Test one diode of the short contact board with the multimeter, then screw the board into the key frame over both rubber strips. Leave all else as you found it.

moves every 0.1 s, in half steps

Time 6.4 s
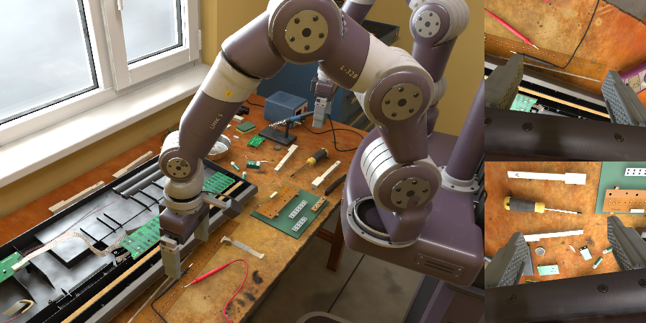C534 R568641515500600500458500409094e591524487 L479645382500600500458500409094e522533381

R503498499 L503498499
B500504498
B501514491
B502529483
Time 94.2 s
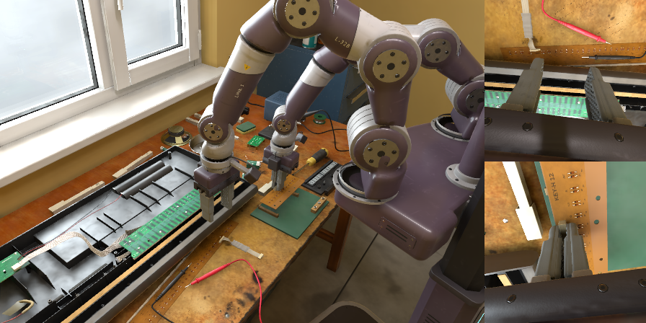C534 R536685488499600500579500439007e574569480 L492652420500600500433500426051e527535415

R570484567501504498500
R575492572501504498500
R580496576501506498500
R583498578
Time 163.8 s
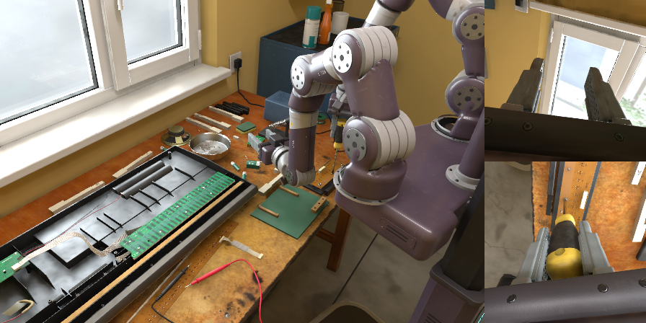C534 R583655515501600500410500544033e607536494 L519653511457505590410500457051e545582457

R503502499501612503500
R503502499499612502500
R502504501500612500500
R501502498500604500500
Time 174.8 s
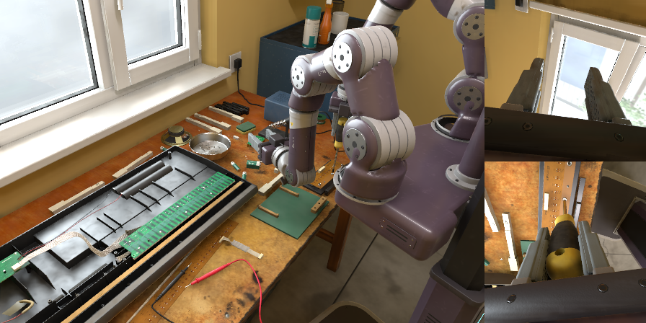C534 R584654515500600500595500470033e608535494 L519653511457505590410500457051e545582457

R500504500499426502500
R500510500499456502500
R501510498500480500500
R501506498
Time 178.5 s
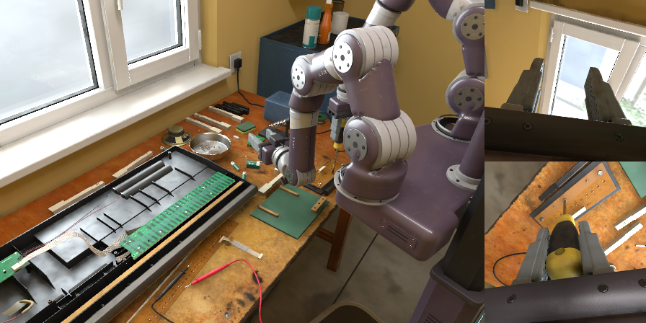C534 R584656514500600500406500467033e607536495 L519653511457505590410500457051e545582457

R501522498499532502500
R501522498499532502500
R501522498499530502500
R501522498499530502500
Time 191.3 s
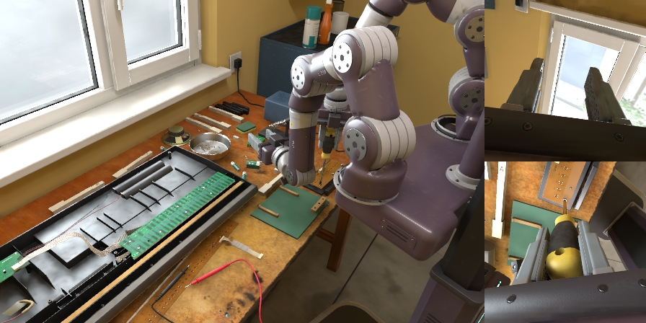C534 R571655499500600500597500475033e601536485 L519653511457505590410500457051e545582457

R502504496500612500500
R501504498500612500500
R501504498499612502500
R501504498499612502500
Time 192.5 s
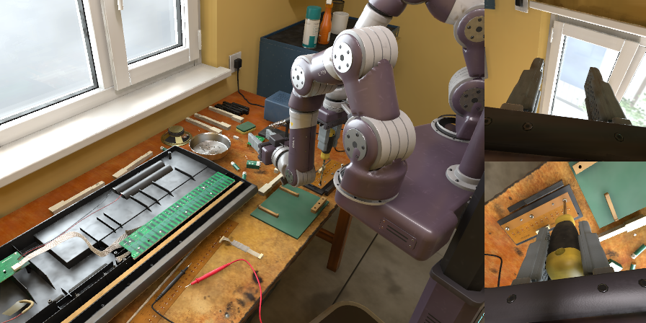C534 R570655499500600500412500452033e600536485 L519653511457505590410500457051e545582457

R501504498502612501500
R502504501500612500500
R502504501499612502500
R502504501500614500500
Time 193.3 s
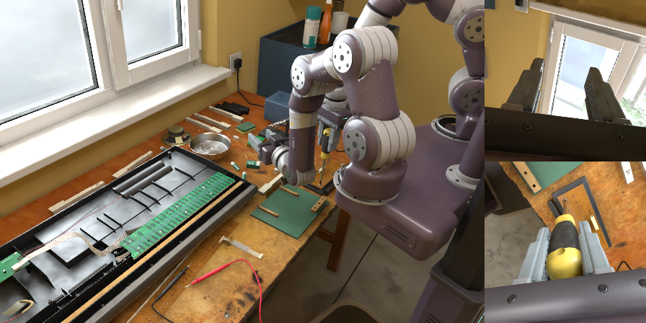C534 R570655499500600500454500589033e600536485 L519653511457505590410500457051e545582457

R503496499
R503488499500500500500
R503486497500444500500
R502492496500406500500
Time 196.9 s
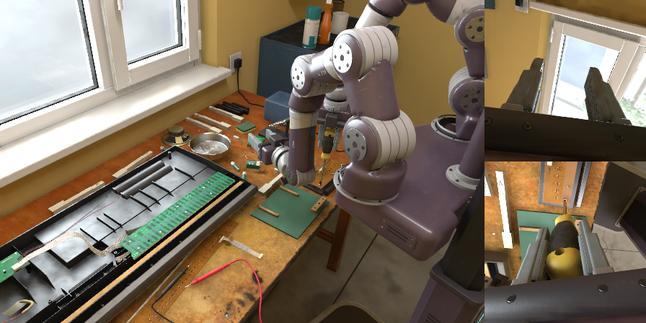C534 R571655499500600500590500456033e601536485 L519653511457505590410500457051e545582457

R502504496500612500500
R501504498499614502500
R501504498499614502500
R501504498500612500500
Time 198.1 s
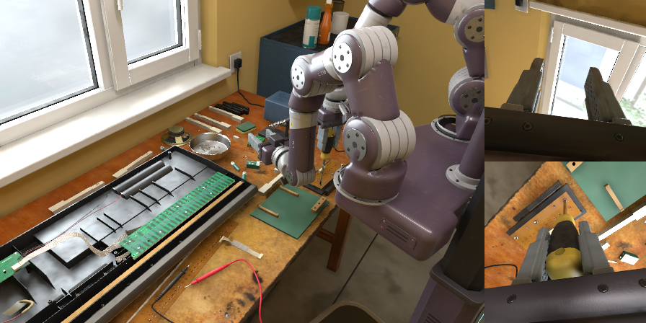C534 R570655499500600500404500471033e600537485 L519653511457505590410500457051e545582457

R502504501499614502500
R501504498500612500500
R501504498500612500500
R503504499500612500500
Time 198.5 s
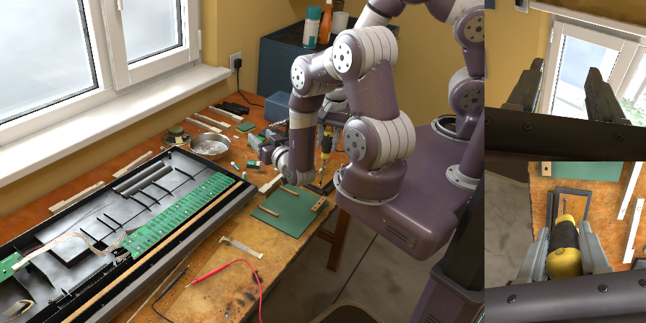C534 R570655499500600500412500548033e600537485 L519653511457505590410500457051e545582457

R503504499500614500500
R503504499500614500500
R503504499500602500500
R503496499
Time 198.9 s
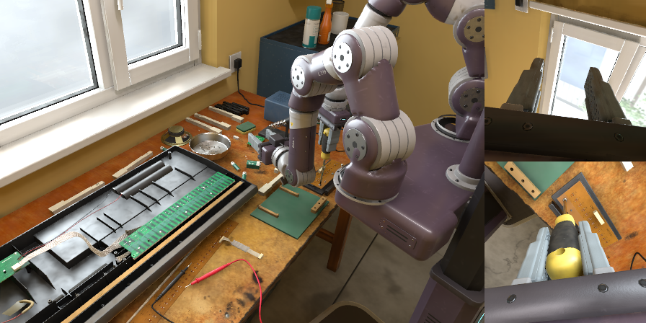C534 R570655499500600500467500594033e600537485 L519653511457505590410500457051e545582457

R503488499500500500500
R501486498500444500500
R502492496500408500500
R502498496500390500500
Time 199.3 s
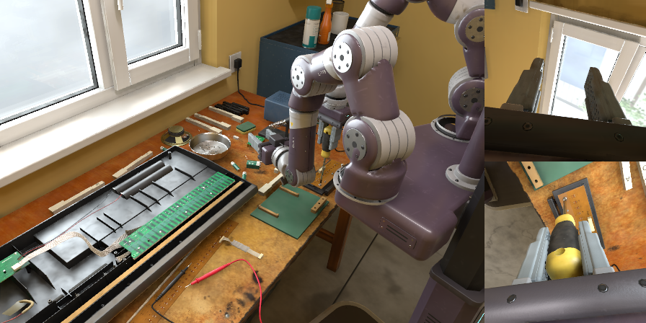C534 R570654499500600500429500570033e601535485 L519653511457505590410500457051e545582457

R502500496499386502500
R501498498499386502500
R503498499500384500500
R503498499500384500500
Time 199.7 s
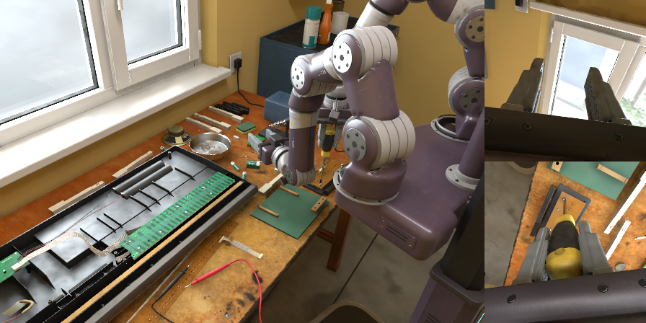C534 R570654499500600500400500494033e601535485 L519653511457505590410500457051e545582457

R502498496500384500500
R502498496502386501500
R503498499502386501500
R503498499500386500500
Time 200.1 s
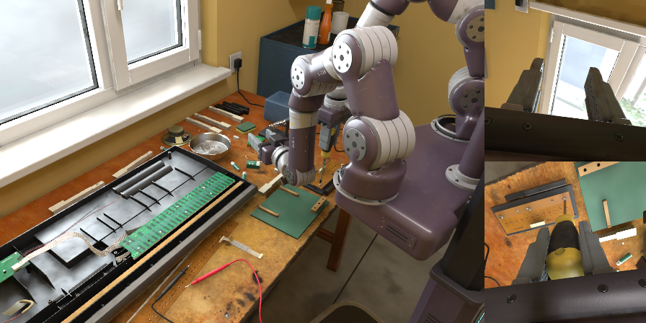C534 R570654499499600500437500423033e601535484 L519653511457505590410500457051e545582457

R503498499500386500500
R503498499500384500500
R503498499500384500500
R503498499500386500500
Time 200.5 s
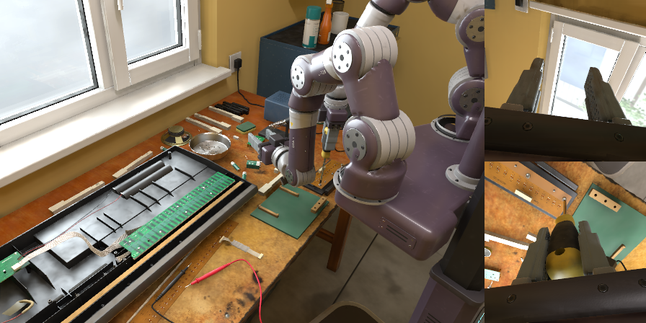C534 R571654499500600500514500401033e601535484 L519653511457505590410500457051e545582457

R502498501502386501500
R502498501502384501500
R503498499500384500500
R503498499500386500500
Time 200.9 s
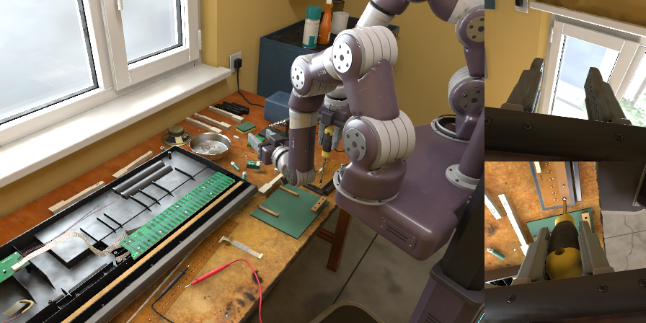C534 R571654499500600500583500444033e602535484 L519653511457505590410500457051e545582457

R502498501500386500500
R500498500500384500500
R500500500499390502500
R500504500501420503500
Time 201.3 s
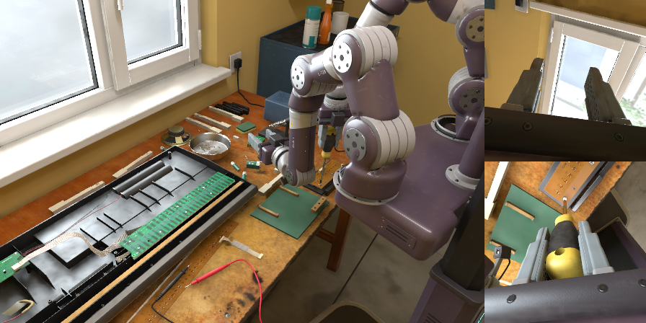C534 R571654499500600500598500520033e601536485 L519653511457505590410500457051e545582457

R503510499502454501500
R503510499500480500500
R501506498
R501504498
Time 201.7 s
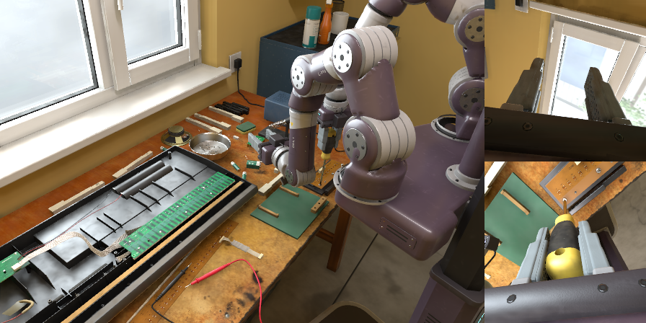C534 R571655499500600500594500533033e600537485 L519653511457505590410500457051e545582457

hold
hold
R503504499500544500500
R503504497500588500500
R502504496500610500500
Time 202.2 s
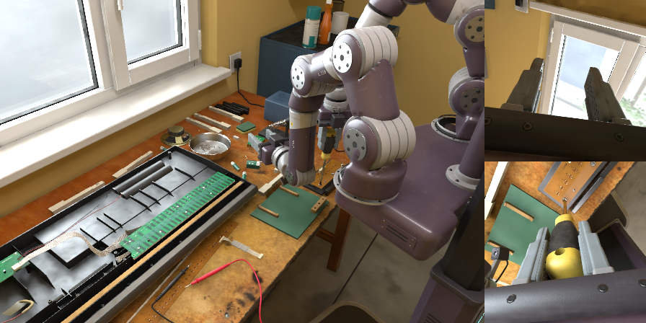C534 R571655499500600500600500504033e600537485 L519653511457505590410500457051e545582457

R502504496500612500500
R501504498500614500500
R501504498499612502500
R501504498499612502500
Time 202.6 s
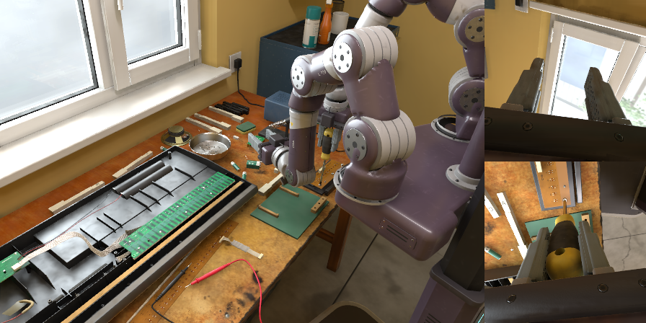C534 R571655499500600500573500432033e600537485 L519653511457505590410500457051e545582457

R501504498500612500500
R501504498500612500500
R501504498500612500500
R501504498500614500500
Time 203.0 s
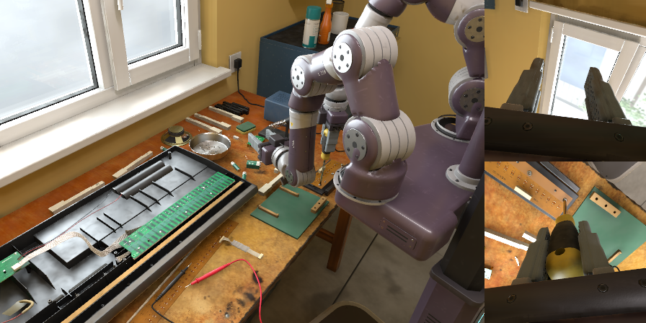C534 R571655499500600500502500400033e600537485 L519653511457505590410500457051e545582457

R501504498500614500500
R501504498502612501500
R501504498502612501500
R501504498499612502500
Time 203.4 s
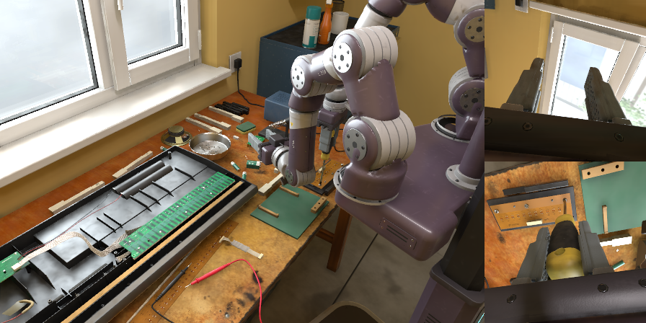C534 R570655499500600500430501429033e600537485 L519653511457505590410500457051e545582457

R500504500499612502500
R500504500499612502500
R501504498500612500500
R501504498500612500500
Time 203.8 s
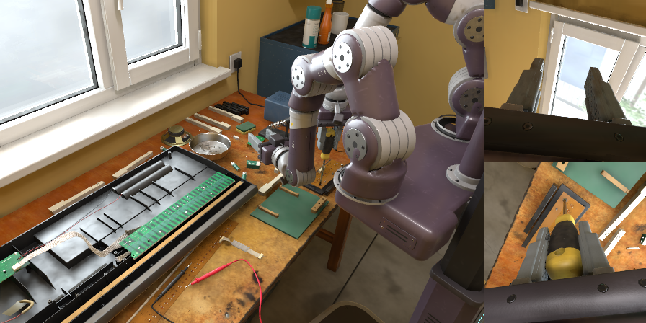C534 R570656499500600500400500500033e600537485 L519653511457505590410500457051e545582457

R503504499500612500500
R503504499499612502500
R503504499499614502500
R503504499500614500500
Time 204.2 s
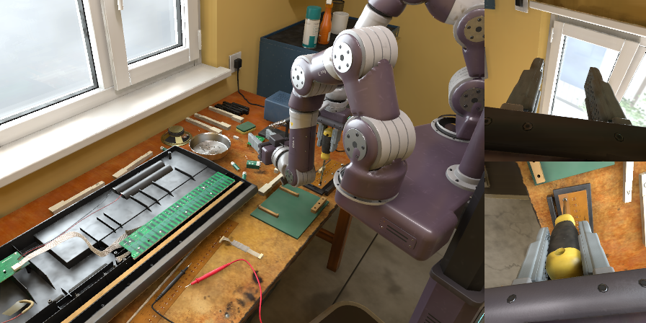C534 R570656499500600500430500572033e600537485 L519653511457505590410500457051e545582457

R503504499500604500500
R503496499500556500500
R501488498500500500500
R501486498500444500500
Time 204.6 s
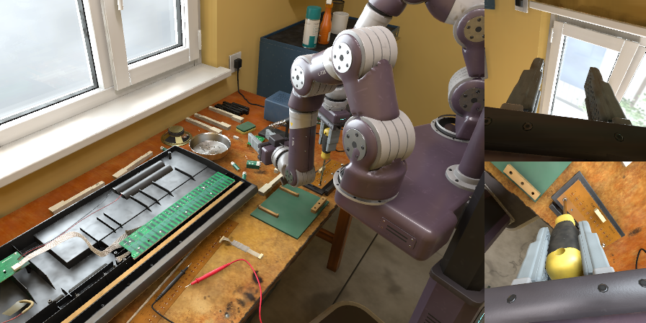C534 R570655499500600500464500593033e601536485 L519653511457505590410500457051e545582457

R502492496500406500500
R502498496500388500500
R501498498500386500500
R501498498500386500500
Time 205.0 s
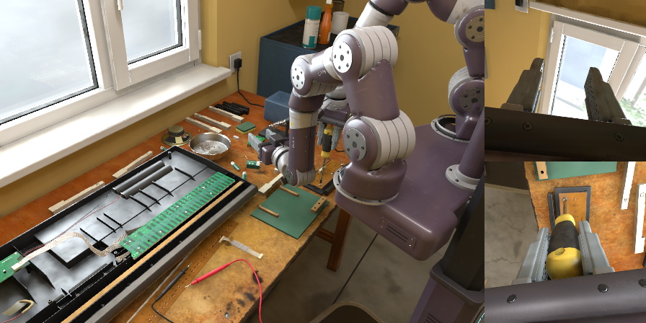C534 R570654499500600500411500545033e601536485 L519653511457505590410500457051e545582457

R503498497499386502500
R503500497499384502500
R503498499500384500500
R501498498500386500500
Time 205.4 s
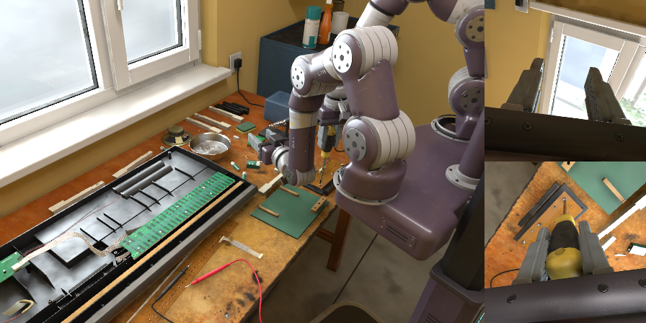C534 R570654499499600500407499464033e601535485 L519653511457505590410500457051e545582457

R501498498500386500500
R503498499502384501500
R503498499502384501500
R503498497500386500500
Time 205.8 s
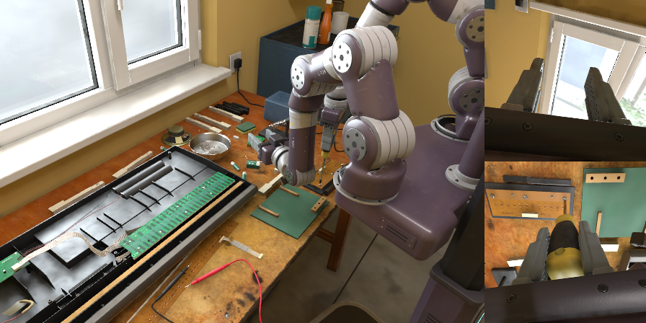C534 R571654499499600500464500407033e601535484 L519653511457505590410500457051e545582457

R503498499500386500500
R502498501500384500500
R502498501502386501500
R503498499502386501500
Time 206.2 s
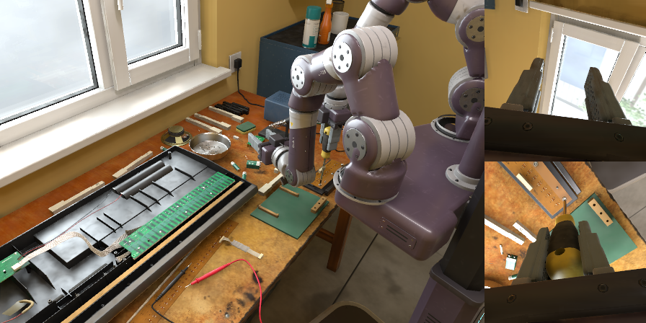C534 R571654499500600500544500410033e601535485 L519653511457505590410500457051e545582457

R503498499500386500500
R503498499500386500500
R500498500500384500500
R500498500502384501500
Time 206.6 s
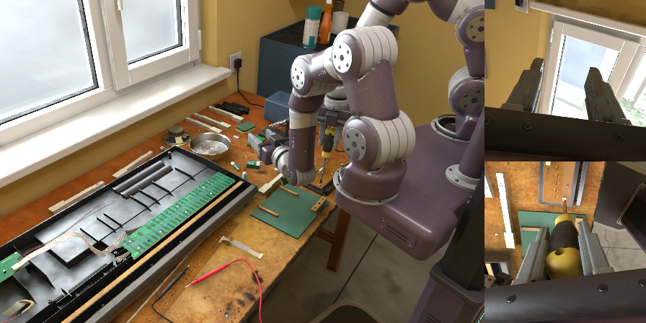C534 R571654499500600500596500472033e601536485 L519653511457505590410500457051e545582457

R500500500499392502500
R503504499499420502500
R503510499500454500500
R503510499502480501500
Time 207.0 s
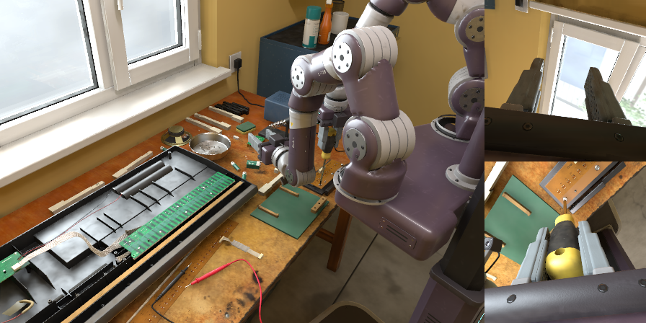C534 R571655499500600500595500530033e601536485 L519653511457505590410500457051e545582457

R501508498
hold
R500504500500500500500
hold
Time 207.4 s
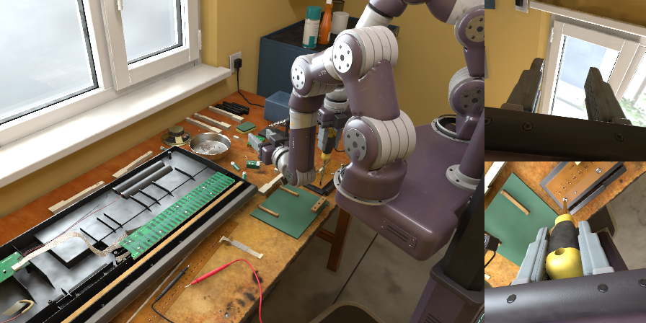C534 R571656499500600500594500533033e600537485 L519653511457505590410500457051e545582457

hold
R503504499499546502500
R503504497500590500500
R502504496500610500500
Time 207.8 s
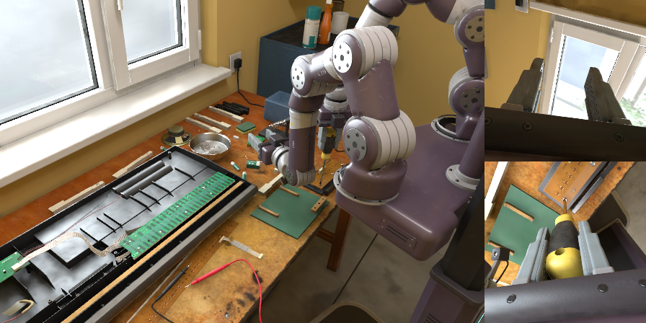C534 R571656499500600500600500504033e600537485 L519653511457505590410500457051e545582457

R502504496500612500500
R502504496500612500500
R501504498499612502500
R501504498499612502500
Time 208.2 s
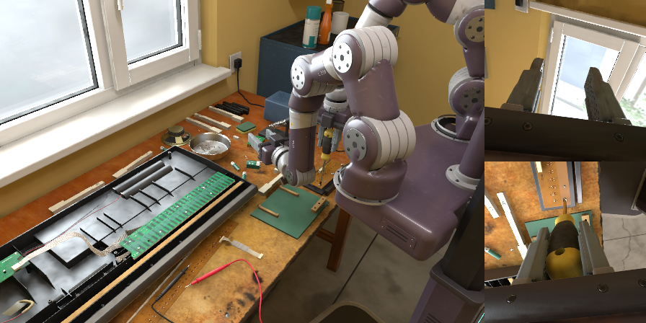C534 R571656499500600500573500432033e600537485 L519653511457505590410500457051e545582457

R501504498499612502500
R501504498500612500500
R499504497500612500500
R501504498500614500500
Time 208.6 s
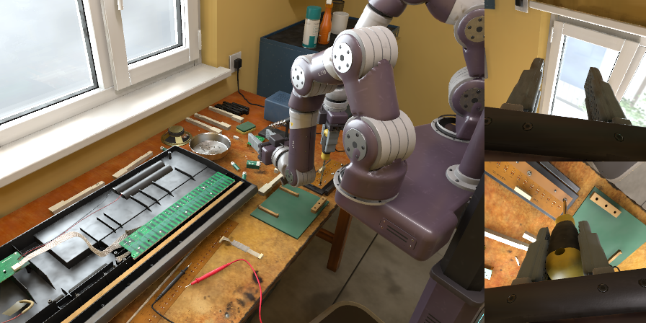C534 R571656499500600500502500400033e600537485 L519653511457505590410500457051e545582457

R501504498499608502500
R501504498499582502500
R501504498499556502500
R501504498500542500500
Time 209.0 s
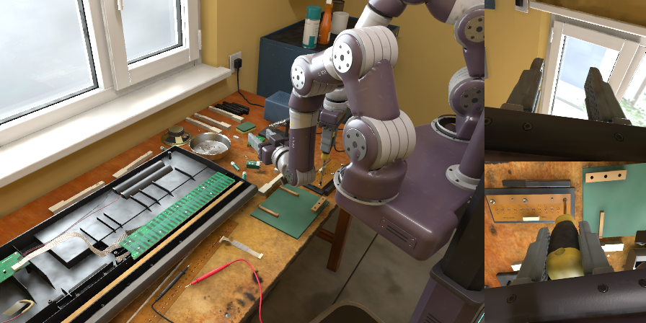C534 R571656499500600500446500416033e600537485 L519653511457505590410500457051e545582457

R501504498500540500500
R501504498500538500500
R501504498499538502500
R501504498499538502500
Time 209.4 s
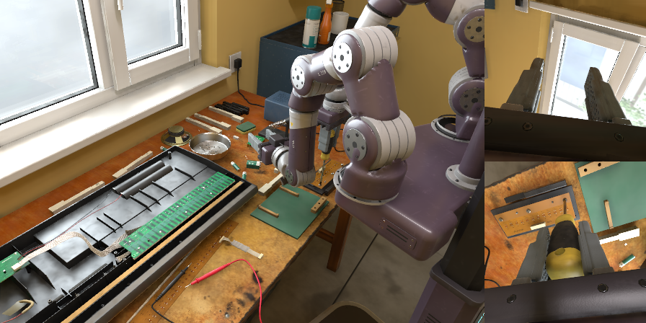C534 R570656499500600500425500434033e600537485 L519653511457505590410500457051e545582457

R501504498499538502500
R501504498500538500500
R501504498500538500500
R501504498499538502500
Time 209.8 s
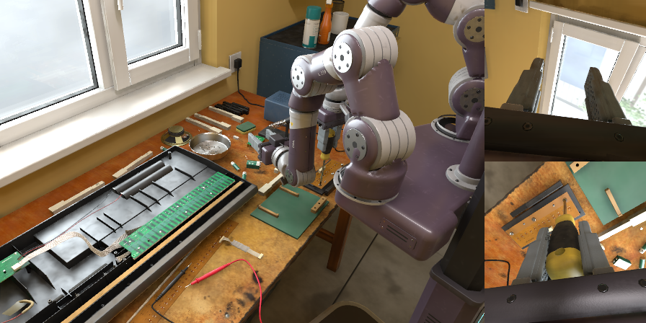C534 R570656499500600500411500455033e600537485 L519653511457505590410500457051e545582457

R501504498499538502500
R501504498499538502500
R501504498500538500500
R501504498500540500500
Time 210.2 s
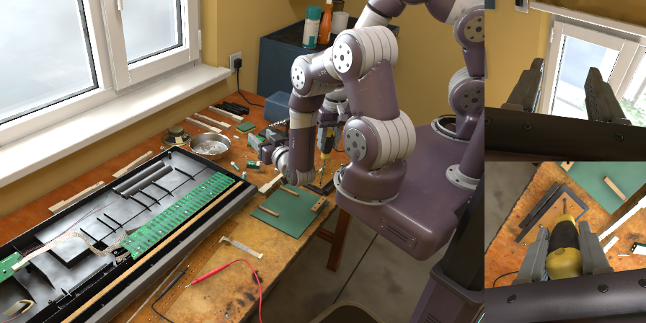C534 R570656499500600500402500480033e600537485 L519653511457505590410500457051e545582457

R501498498500490500500
hold
hold
hold
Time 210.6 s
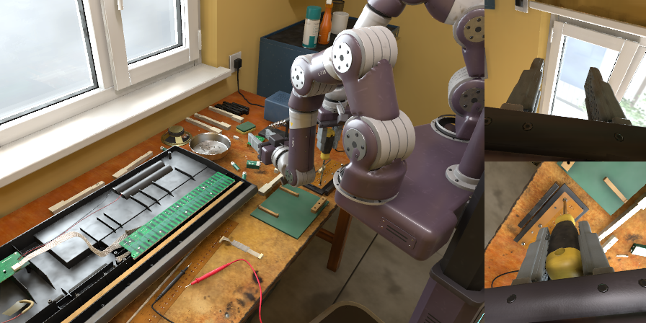C534 R570656499500600500403500476033e600537485 L519653511457505590410500457051e545582457

hold
R503504499500512500500
R503508499500524500500
R503512499500530500500
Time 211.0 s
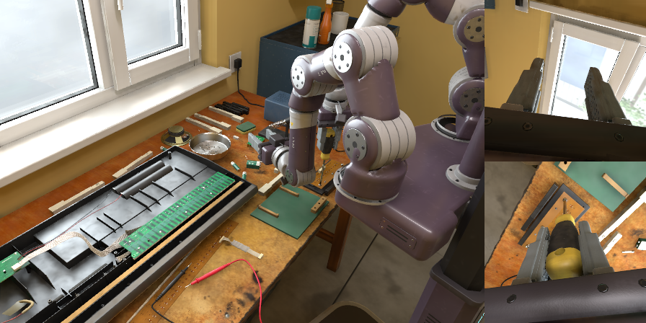C534 R570656499500600500401500486033e600537485 L519653511457505590410500457051e545582457

R503516499500532500500
R503520499500532500500
R503522499499532502500
R503522499499530502500
